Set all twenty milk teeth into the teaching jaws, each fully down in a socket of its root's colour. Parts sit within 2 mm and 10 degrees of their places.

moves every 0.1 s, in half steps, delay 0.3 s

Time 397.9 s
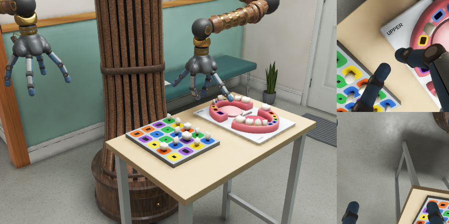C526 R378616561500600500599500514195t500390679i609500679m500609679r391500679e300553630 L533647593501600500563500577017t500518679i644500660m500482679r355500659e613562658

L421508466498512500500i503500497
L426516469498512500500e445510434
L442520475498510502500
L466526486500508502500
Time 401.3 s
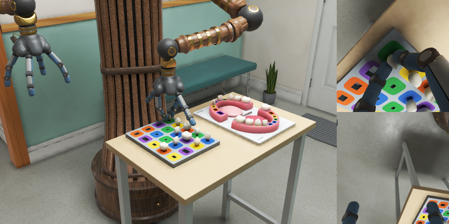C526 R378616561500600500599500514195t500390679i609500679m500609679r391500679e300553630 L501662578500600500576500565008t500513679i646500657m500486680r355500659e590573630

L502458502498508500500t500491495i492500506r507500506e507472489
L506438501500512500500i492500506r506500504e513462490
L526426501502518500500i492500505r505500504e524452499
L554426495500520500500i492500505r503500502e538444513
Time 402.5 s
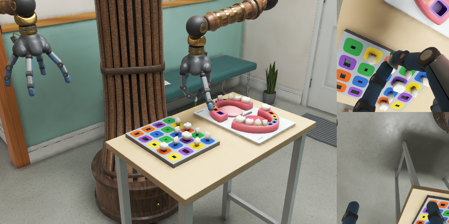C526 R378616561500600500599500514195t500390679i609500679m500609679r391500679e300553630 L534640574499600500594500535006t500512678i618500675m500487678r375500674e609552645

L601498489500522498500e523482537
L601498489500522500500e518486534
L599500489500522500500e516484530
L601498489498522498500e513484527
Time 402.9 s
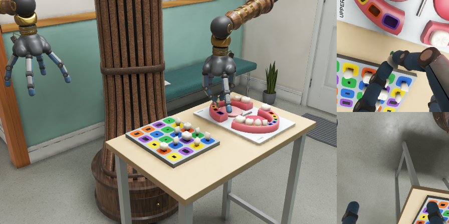C526 R378616561500600500599500514195t500390679i609500679m500609679r391500679e300553630 L557640571500600500598500518006t500512678i616500677m500487678r377500675e616547655

L601498489498522498500e511488523
L601498489500522500500e508492519
L599500489500522500500e506494513
L597502490498522498500e503498508
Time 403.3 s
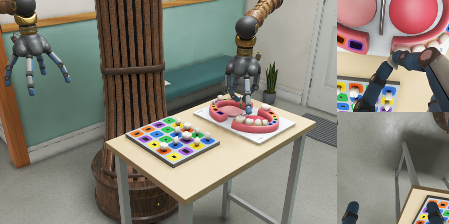C526 R378616561500600500599500514195t500390679i609500679m500609679r391500679e300553630 L576641569500600500600500503006t500512678i616500677m500487678r378500675e618544660

L590504491498522498500e503496506
L580506492500522498500
L556510497500520498500
L534512498498514498500
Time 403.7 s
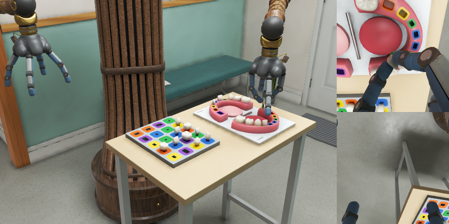C526 R378616561500600500599500514195t500390679i609500679m500609679r391500679e300553630 L599641566499600500599501486006t500512678i616500677m500487678r378500675e620543665

L514510500500508498500
hold
hold
hold
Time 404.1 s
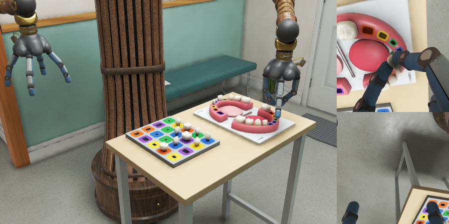C526 R378616561500600500599500514195t500390679i609500679m500609679r391500679e300553630 L610644565500600500596500473006t500513678i616500677m500487678r378500675e620544666

hold
hold
L496498502
hold
hold
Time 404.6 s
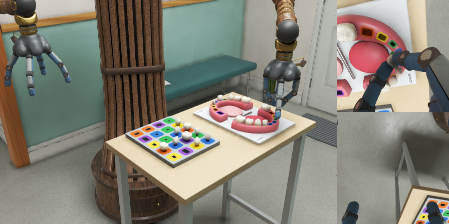C526 R378616561500600500599500514195t500390679i609500679m500609679r391500679e300553630 L610644565500600500596500472006t500512678i616500677m500487678r378500675e620544665

hold
L500510502
L500522502498502500500
L498530502
L500530502
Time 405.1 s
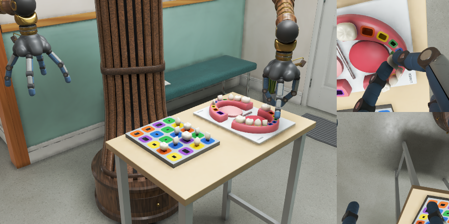C526 R378616561500600500599500514195t500390679i609500679m500609679r391500679e300553630 L610644565500600500596500472006t500512678i616500677m500487678r378500675e620544665

L500528502
L498524502e492514487
L498524502e492512487
L498524500i499500500m500512494e493514489
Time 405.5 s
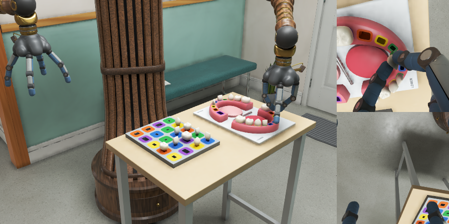C526 R378616561500600500599500514195t500390679i609500679m500609679r391500679e300553630 L610651565500600500596500471006t500512678i616500677m500487678r378500675e619549665

L498526502e493518489
L498524502e493516491
L500516502
hold
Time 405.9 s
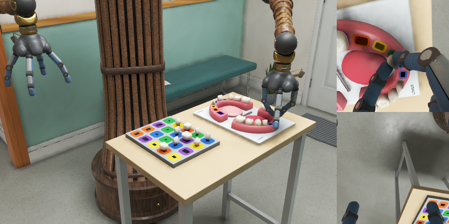C526 R378616561500600500599500514195t500390679i609500679m500609679r391500679e300553630 L610656565500600500596500471006t500512678i616500677m500487678r378500675e618550664

L498506502
hold
Lt500493496m499509495r495500497
L498502502t500498499m500503499r498500499
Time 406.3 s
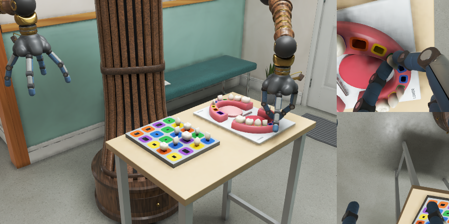C526 R378616561500600500599500514195t500390679i609500679m500609679r391500679e300553630 L610658565500600500596500471006t500512678i615500677m501487678r378500675e618552663

L498500502t500501500m500499500r499500500
L500492502t500501500r501500500
L498482502t500502500m500498500
L490466499500504500500t500502500m500498500
L475452493500508500500t500504500i510500495m500496500r491500495
